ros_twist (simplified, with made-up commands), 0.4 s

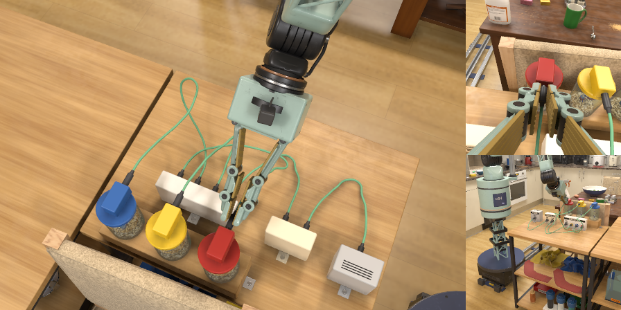R 626 346 952, -33 68 -65, 90 45 1, 11. Base. Camera 382 518 1795, 36 -25 -90, -63 -78 -3

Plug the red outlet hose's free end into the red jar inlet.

twist: {linear: {x: -0.010, y: 0.021, z: -0.001}, angular: {x: 0.02, y: 0.01, z: 0.00}}
gripper: {position: 0.000}
cmd_vel: {linear: {x: 0.000, y: 0.000}, angular: {z: 0.000}}
